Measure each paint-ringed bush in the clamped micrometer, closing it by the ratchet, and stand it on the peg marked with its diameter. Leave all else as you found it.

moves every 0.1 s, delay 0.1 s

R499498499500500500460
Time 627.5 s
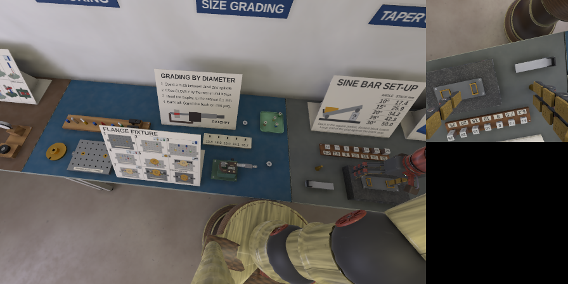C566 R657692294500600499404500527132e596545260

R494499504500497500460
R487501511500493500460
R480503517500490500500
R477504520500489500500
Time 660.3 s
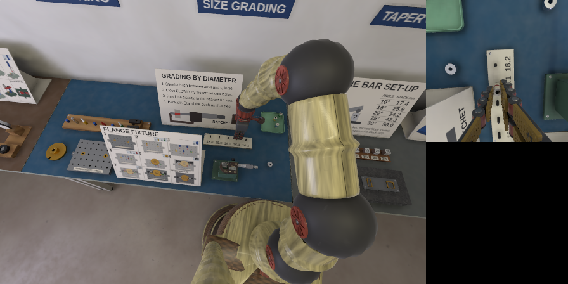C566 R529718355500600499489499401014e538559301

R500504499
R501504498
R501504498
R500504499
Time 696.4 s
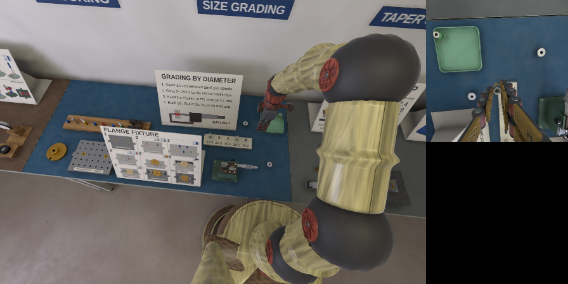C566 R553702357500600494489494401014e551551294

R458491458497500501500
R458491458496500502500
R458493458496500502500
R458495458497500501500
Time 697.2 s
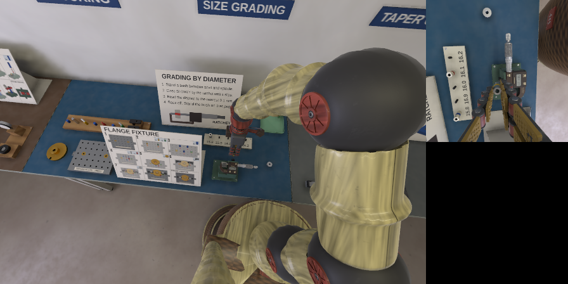C566 R519698323499599487489487401014e536542275

R483510483498500501500
R494508492
hold
hold
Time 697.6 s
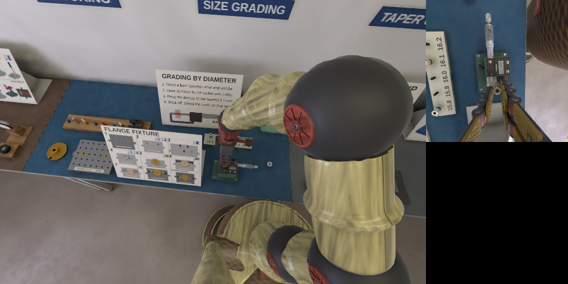C566 R511701315499599485489485402014e532543275

hold
R500503499
R500507500
R501509501
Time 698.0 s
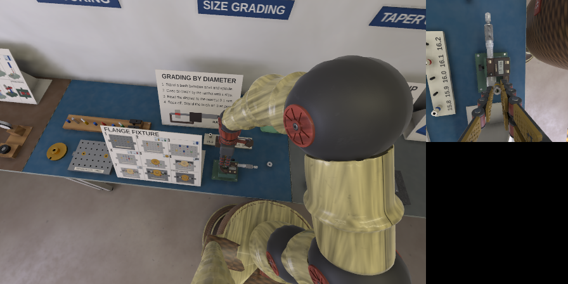C566 R510701315498599485489485402014e532543275

R501508503
R501507502
R501505502
R501502503
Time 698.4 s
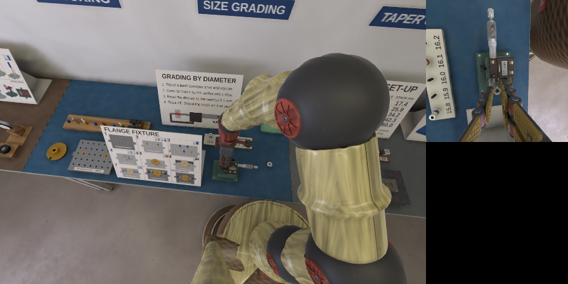C566 R511705316498599484489484402014e531546279

R501500503
R501500501
R501500499
R501500499
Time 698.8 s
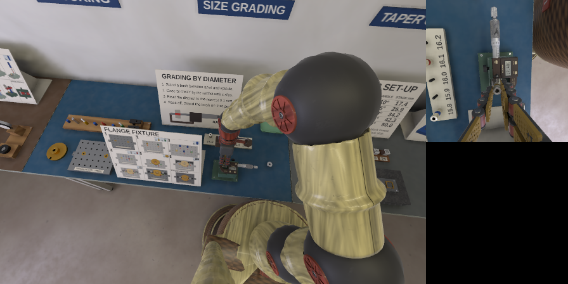C566 R511707317498599485489484402014e530547280

hold
hold
R501499495508500499500
R500499492515500498511
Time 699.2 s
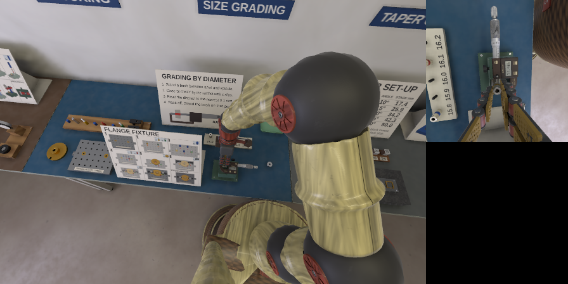C566 R511707317498599485489485402014e530547280

R500499492513500499500
hold
hold
hold
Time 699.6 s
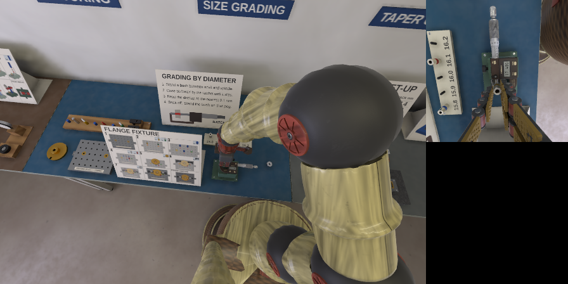C566 R511707316499600500489500401014e530544274

hold
hold
hold
hold
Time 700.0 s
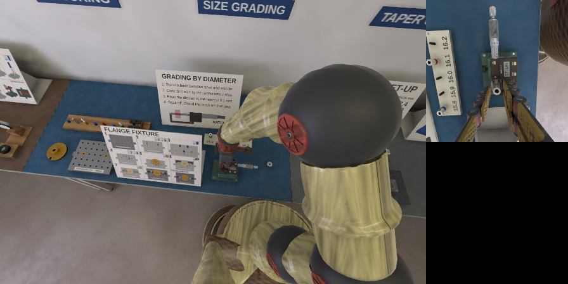C566 R511707316499600499489499401025e530544273

hold
R502491499
R505484498
R519485496
R535491494
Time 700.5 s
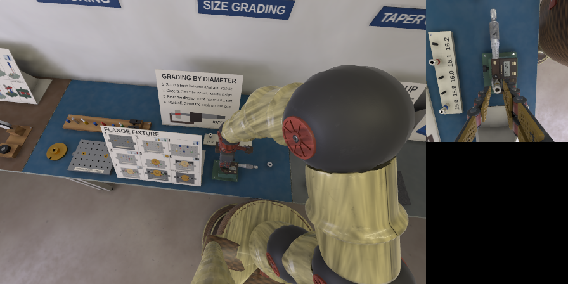C566 R512704316499600499489499401025e532542271

R546495494
R550497494
R551499493
R550500493
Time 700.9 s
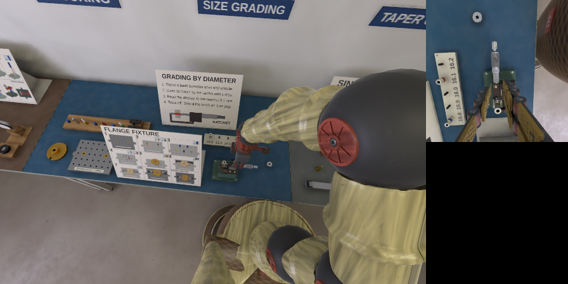C566 R528702314498600499489499401025e540540267

R547503492500500498500
R541506493
R526510496
R513513499
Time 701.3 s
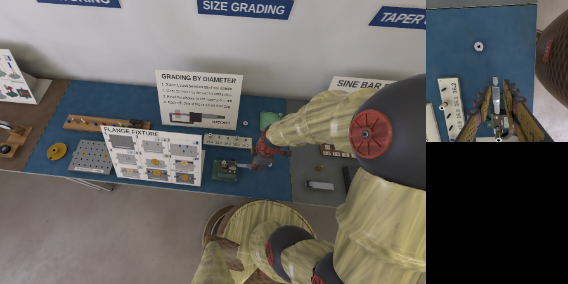C566 R546704312498600499489499401025e548540267

R504510499
hold
hold
hold
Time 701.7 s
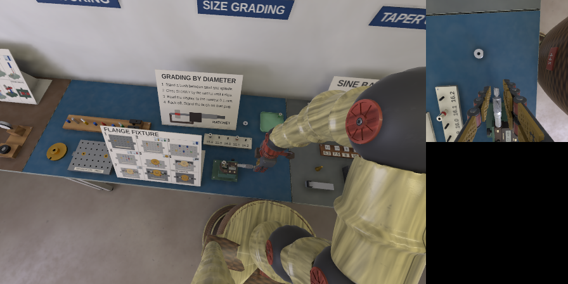C566 R549708311499600499489499401025e549542270

R501505497
R501512495
R500513494
R500510494
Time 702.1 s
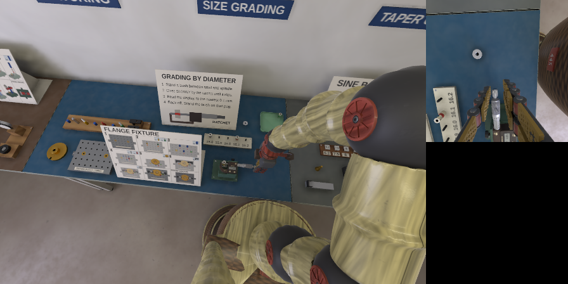C566 R549710311500600499489499401025e549544273

R500508495
R500509496
R501509496
R501509496
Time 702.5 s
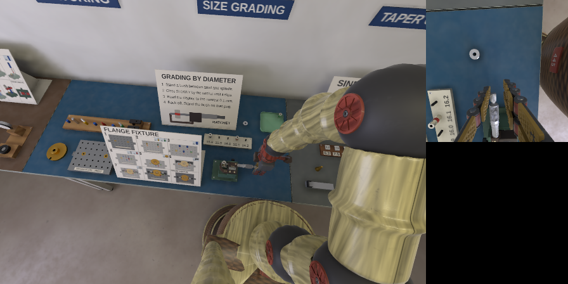C566 R549715309500600499489499401026e549546276

R501509496
R501509496
R501508497
R501509496
